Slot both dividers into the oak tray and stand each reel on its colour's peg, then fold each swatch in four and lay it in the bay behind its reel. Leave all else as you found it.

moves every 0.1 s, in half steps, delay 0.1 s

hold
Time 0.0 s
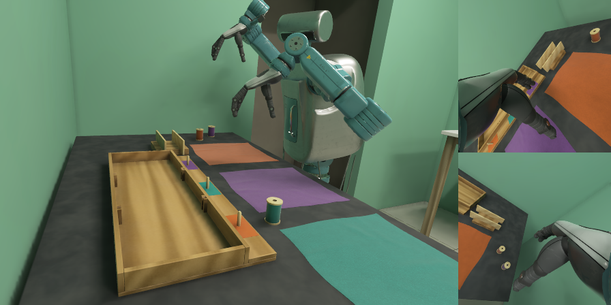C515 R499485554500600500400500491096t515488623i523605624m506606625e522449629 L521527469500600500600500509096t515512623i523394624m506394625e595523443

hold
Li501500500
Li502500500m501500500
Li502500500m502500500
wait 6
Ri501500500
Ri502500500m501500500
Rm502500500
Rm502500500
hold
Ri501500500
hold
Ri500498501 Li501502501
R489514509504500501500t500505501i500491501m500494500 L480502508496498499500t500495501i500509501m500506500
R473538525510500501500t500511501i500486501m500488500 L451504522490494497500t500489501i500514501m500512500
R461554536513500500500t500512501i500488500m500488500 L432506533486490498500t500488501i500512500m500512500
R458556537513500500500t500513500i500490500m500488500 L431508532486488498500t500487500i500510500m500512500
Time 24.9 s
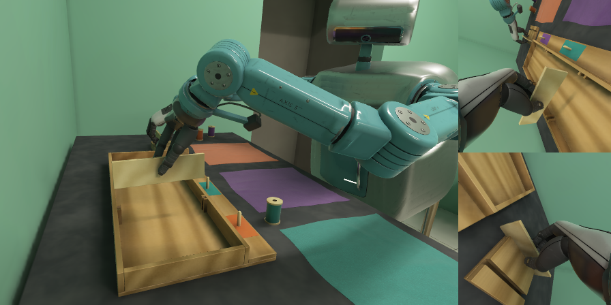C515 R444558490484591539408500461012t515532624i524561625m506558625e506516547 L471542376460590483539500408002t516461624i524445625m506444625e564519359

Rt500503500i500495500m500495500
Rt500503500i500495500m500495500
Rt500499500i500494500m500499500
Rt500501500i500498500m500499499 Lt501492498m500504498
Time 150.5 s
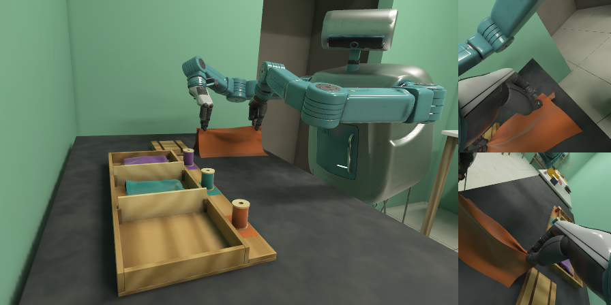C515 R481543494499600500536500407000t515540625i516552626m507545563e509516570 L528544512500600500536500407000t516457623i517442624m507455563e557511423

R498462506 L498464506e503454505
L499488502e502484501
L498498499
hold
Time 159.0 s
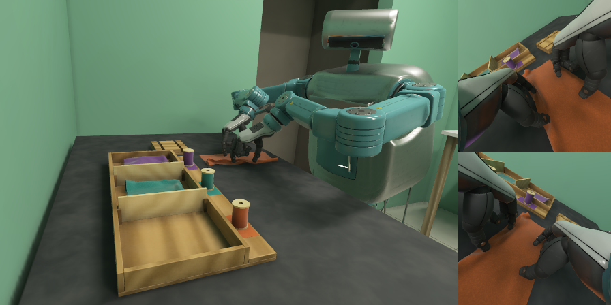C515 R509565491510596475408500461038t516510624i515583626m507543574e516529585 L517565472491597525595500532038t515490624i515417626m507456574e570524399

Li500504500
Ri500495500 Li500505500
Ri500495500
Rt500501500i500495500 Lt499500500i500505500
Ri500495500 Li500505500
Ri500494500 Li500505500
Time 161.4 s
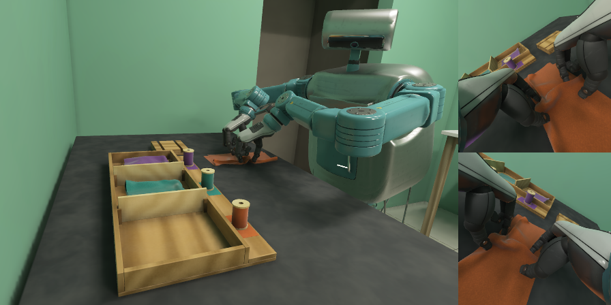C515 R509565491510596475408500461017t516515624i517553623m507543572e516529585 L516565472491597524595501533024t516488624i516443627m507456574e570524399

Rt500510499m500500497 Li501508498
Rt499508499i500496500m500500497
Rt499508499i500496500m500500497 Lt499497500i500502499
Rt499507499i501496499m500500497 Lt499492500i500502500
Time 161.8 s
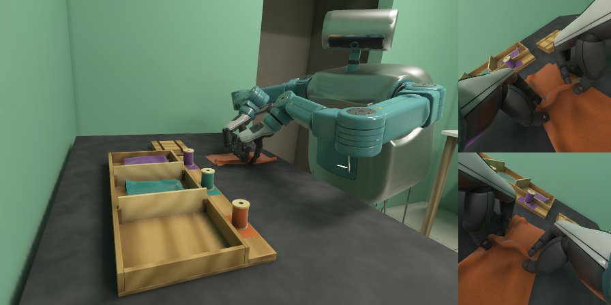C515 R509566491510596475408500461006t517524623i518547623m507543568e516529585 L517565472492597525595500533019t516487624i517452625m507456574e570524399

Rt499508499i501495499m500500497 Lt500488499i501505498m500500497
Rt499507499m500500497 Lt500485498i501508497
Rt499506499i500497499m500501498 Li501507497m500500497
Rt499506499i500496499m500501498 Lt500490499i501505498m500500497
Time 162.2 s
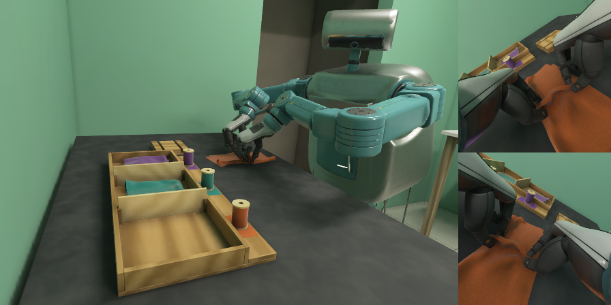C515 R509566491510596475408500461000t517528623i518543622m507543564e516529585 L517566472492597525595500532006t516478623i518458622m507456571e570524399

Rt499507499 Lm500500497
Ri501496498m500501499 Li500503499m500500497
Rt499510498i501494497 Lt499493499m500500497
Rt499511498 Lt499491499i501504498m500500497
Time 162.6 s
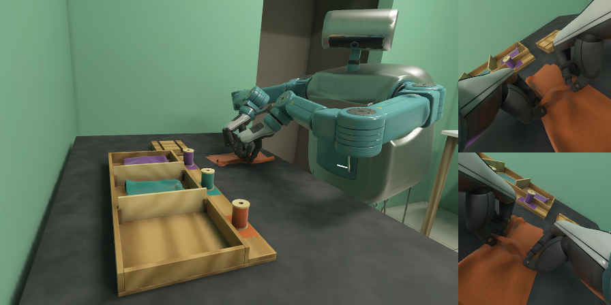C515 R509566491510596475408500461000t517528623i518542622m507545563e516529585 L517566472492597525595500532003t517475624i518459622m507456568e570524399

R497502501 L498502499m500500497
R497498501 L498498499t500490498m500500497
R498486499 L498486499
R500468500t499507499i501495498 L500470500t499493498i500504498m500499498
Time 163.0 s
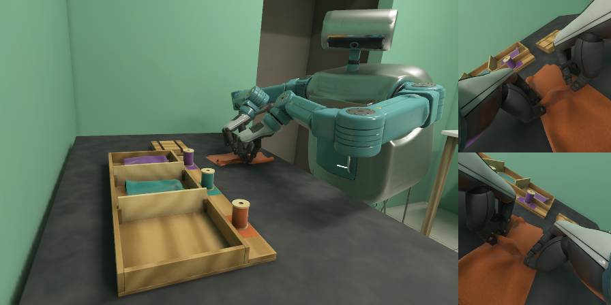C515 R509565491510596475408500461000t517530624i518543623m507545563e516529585 L517565472492597525595500533001t516472624i519458622m507456564e570524399

R500456500t499504499i500498499 L500456500t499497500i499501500m500499499
R500450500t499502499i500498499m500500502 L500448500t499498500i499500500m500500501e496466501
R500458500t499503499m500499503 L500458500m500501503e496470501
R500478500 L500478500
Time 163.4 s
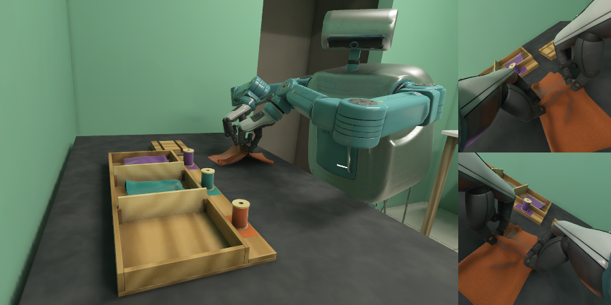C515 R509555491510596475408499461000t516530624i518544623m507545564e515525584 L516555472491597525595500533001t516472624i518456623m507455563e569519399

R500496500m500499502 L500496500m500500502
hold
Lm500500501
hold
hold
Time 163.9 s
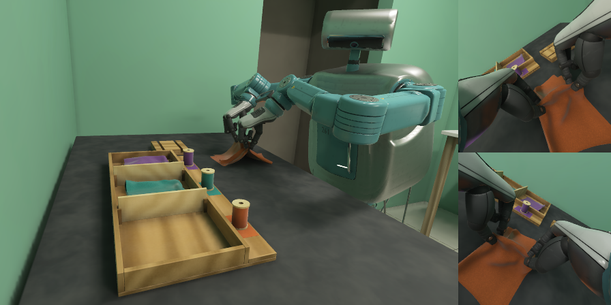C515 R509554491510596475408499461000t516530624i518545623m507544566e515523584 L517554472492597524595500533001t515472624i518456623m507456566e569517399

hold
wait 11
R500478500 L500478500
R500454500 L500454500
R501446498 L500446500
